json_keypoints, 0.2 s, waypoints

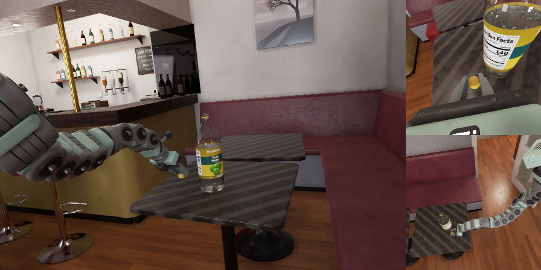R 814 -230 817, 61 -37 -70, -48 -88 4, 30. Base. Camera -244 -409 1173, 98 7 -19, 5 -99 -10
{"arm": {"points": [741.0, -185.9, 900.9, 826.2, -207.7, 815.5, 802.2, -251.8, 817.6]}, "base": [0.0, 0.0, 0.000]}

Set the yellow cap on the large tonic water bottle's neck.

{"arm": {"points": [732.1, -186.3, 970.2, 802.8, -217.0, 877.7, 793.7, -235.2, 878.9]}, "base": [0.0, -0.1, 0.000]}
